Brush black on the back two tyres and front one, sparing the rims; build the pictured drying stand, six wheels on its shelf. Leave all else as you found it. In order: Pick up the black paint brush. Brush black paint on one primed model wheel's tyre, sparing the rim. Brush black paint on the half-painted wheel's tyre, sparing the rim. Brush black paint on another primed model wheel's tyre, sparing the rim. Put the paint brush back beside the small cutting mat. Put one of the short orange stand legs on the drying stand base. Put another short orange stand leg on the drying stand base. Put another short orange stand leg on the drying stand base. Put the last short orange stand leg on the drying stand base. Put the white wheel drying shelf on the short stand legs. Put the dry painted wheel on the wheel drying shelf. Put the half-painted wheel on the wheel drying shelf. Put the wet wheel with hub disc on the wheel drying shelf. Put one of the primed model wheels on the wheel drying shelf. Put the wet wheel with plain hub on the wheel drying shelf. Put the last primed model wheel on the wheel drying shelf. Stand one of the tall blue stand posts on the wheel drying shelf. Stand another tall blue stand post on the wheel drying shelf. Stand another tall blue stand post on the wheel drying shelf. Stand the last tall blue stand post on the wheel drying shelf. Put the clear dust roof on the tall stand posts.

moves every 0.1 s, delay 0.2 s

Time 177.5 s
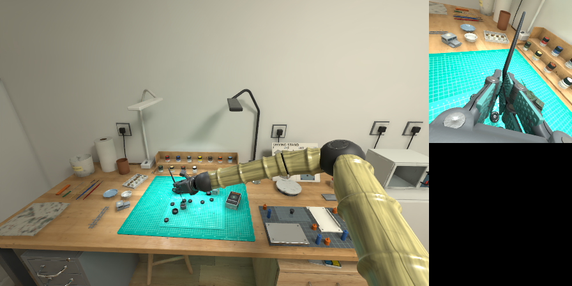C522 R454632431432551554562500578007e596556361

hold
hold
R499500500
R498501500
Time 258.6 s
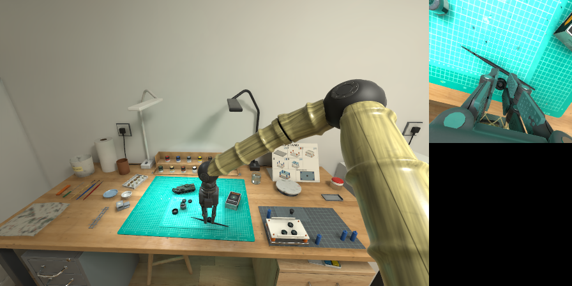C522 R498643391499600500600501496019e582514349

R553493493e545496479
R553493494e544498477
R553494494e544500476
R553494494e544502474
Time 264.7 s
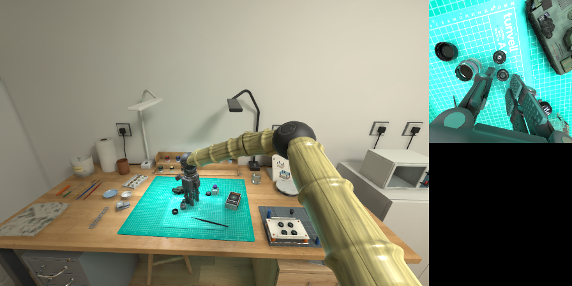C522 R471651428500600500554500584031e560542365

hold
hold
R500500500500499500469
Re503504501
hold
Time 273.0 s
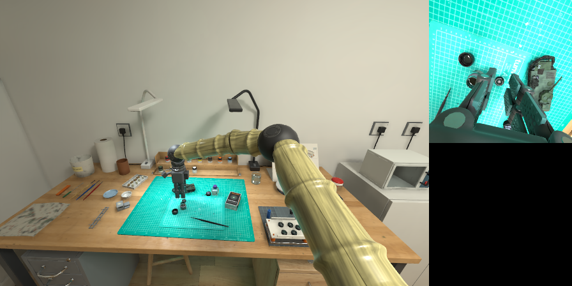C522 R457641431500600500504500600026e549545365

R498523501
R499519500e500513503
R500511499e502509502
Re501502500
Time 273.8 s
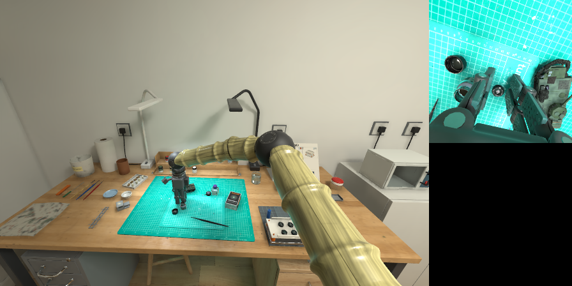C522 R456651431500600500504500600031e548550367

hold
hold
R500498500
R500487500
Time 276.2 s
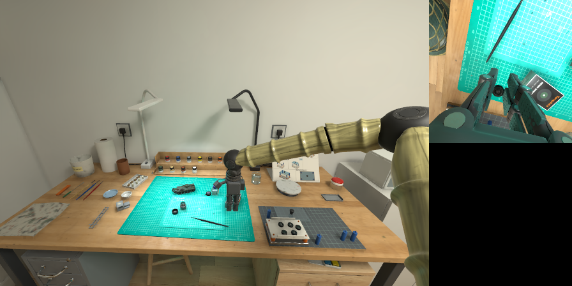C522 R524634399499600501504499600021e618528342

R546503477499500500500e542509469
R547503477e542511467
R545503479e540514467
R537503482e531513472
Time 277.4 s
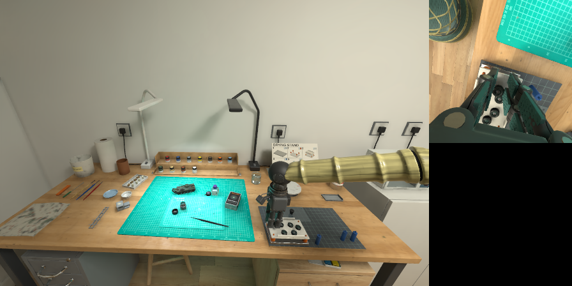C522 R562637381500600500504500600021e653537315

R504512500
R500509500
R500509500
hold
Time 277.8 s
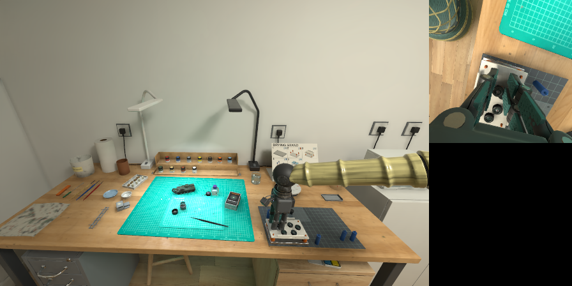C522 R566639380500600501504499600021e655539313

hold
hold
R501509500499500501500
R501507500
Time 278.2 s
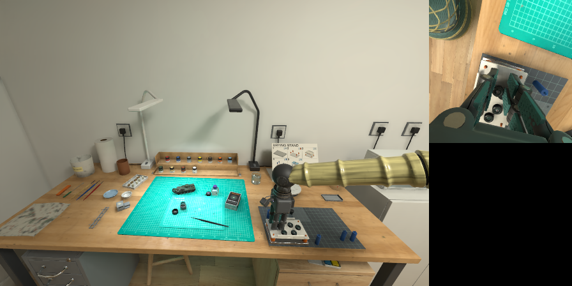C522 R566639381501600501504499600021e655538313

R500501500
R500494500e504503496
R500493500
hold
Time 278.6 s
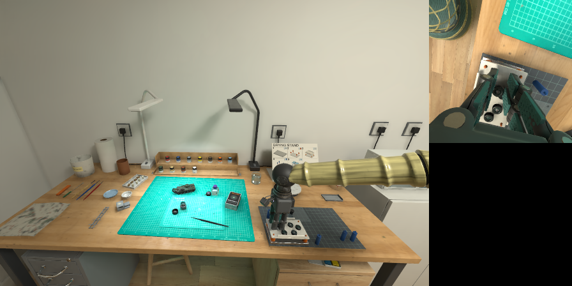C522 R566639380501600501504499600021e655538313

hold
hold
R492501500
R485502500
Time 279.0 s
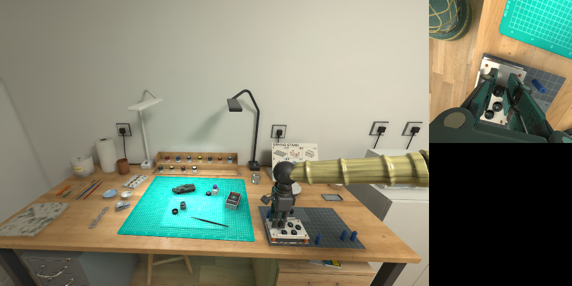C522 R566637380500600500504500600021e656539312

R487508500
R494512500
R499509499
R500503500
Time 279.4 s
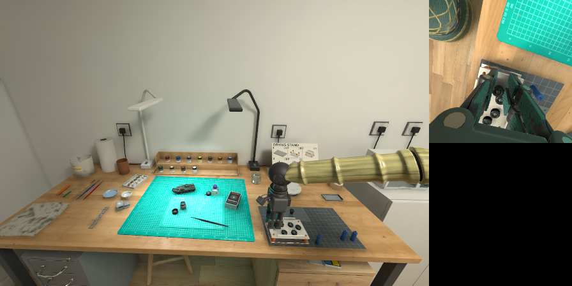C522 R562639380500600500504500600021e653537315

hold
hold
R500501500500500500510
R500501500500500500505
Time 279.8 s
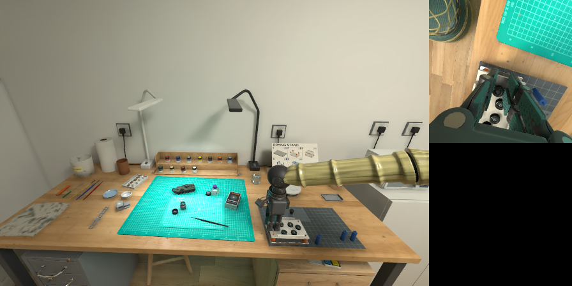C522 R561641380500600500504500600021e652537316

hold
hold
hold
hold
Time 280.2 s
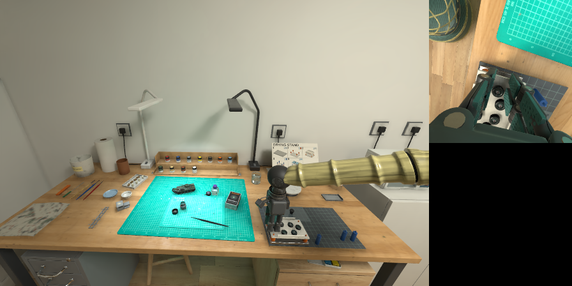C522 R561641380500600500504500600026e652537316

R500490501
R500482505
R503484518e497499503
R506493532
R507499539
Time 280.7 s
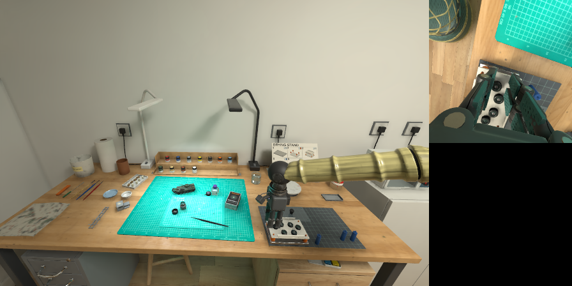C522 R562636382500600500504500600026e652536316

R507500539
R505500530
R503500521e494503508
R502500511
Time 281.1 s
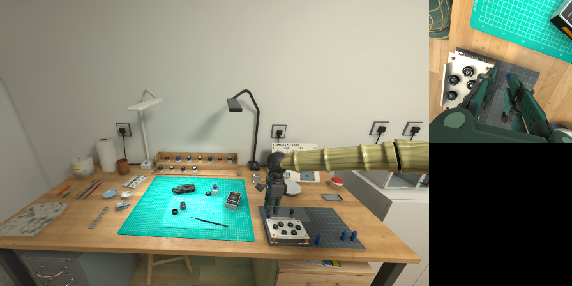C522 R565636399500600499504501600026e647536321

hold
R500499500
R499499500
hold
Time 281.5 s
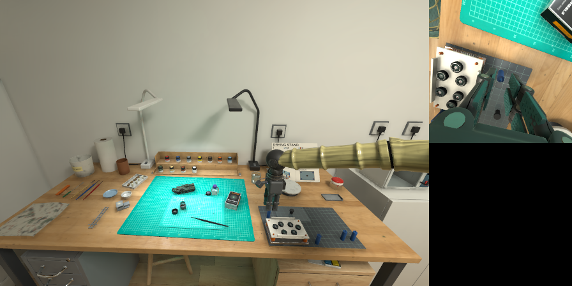C522 R566635403500600500504500600026e645536323

hold
R500510499
R499520499
R499523500
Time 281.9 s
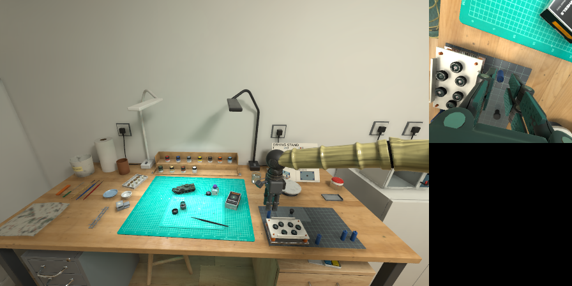C522 R566636403500600500504500600026e645536323

R500519500
R500510499
hold
R499500500
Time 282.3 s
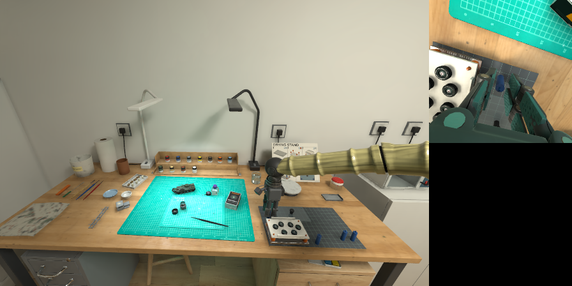C522 R566645403500600500504500600026e644538326

hold
hold
hold
R500499499500500500474
hold
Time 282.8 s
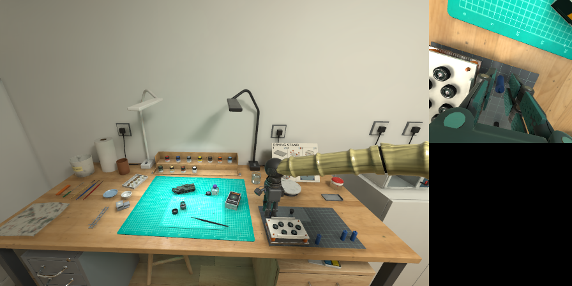C522 R566645403500600500504500600026e644539326

hold
hold
hold
hold
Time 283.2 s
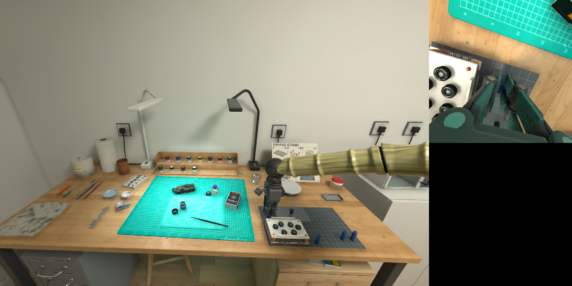C522 R566645403500600500504500600010e644539326

R499493500
R499481499e504498495
R494473490
R487473477
R484480471
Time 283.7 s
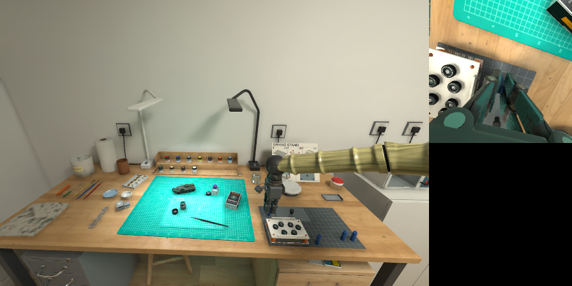C522 R566640402500600500504500600010e645538325

R485487473
R490494481
R495498492
hold
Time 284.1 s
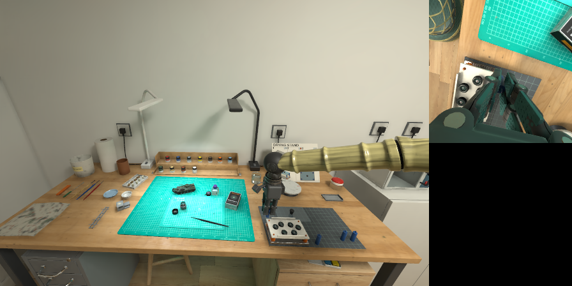C522 R560632391500600501504499600010e647533320

R499500500
hold
R502500499
R504501498
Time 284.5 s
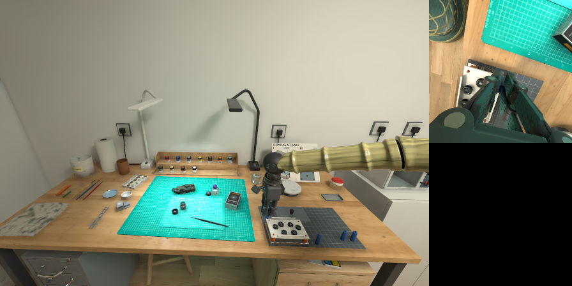C522 R559632390500600500504500600010e646533320

R505502497e507507496
R505503497e506507497
R503504499
R501503500
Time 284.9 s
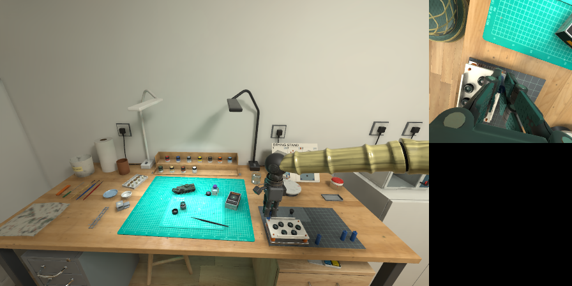C522 R561633389500600500504500600010e648534319

R500503500
R500504499
R499505499
R499504500
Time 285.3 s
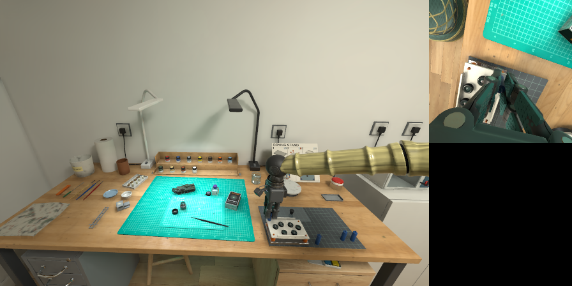C522 R562635389500600500504500600010e649535319

R499503500
hold
hold
R500502500500500500515
hold
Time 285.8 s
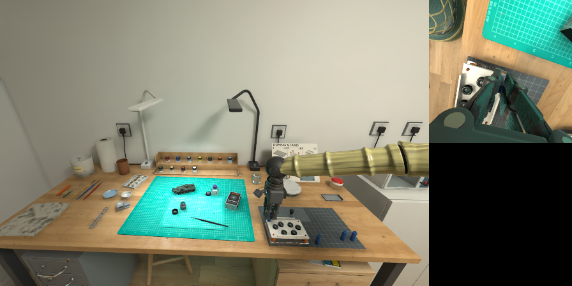C522 R561636389500600500504500600010e649535319

hold
hold
hold
hold
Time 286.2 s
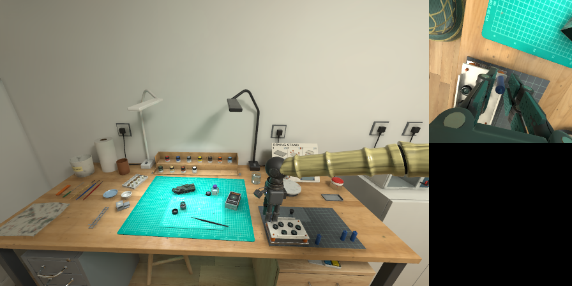C522 R561637389500600500504500600025e649536319

R500488499
R500475499
R502465498e506493488
R507465496
R522481491
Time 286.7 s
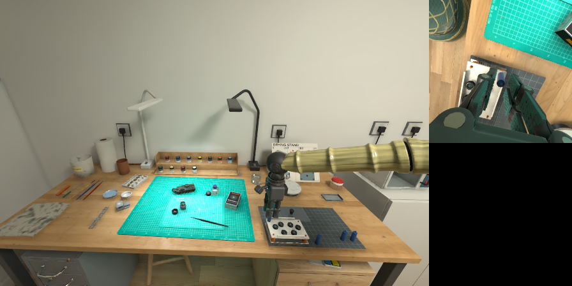C522 R562630389500600500504500600025e649534317

R536499485
R542510482e534529467
R543514481499499500500
R542516481
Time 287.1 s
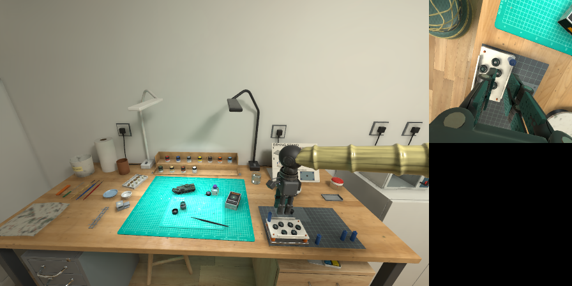C522 R571623385500600501504499600025e658536307

R542516480
R542516481
R540515482
R532513485
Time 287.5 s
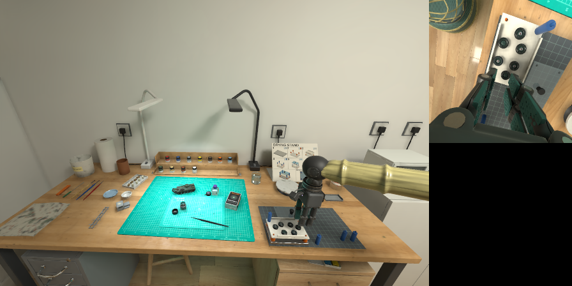C522 R592630376499600500503500600025e672552291

R523509489
R512504494
R503502498
hold
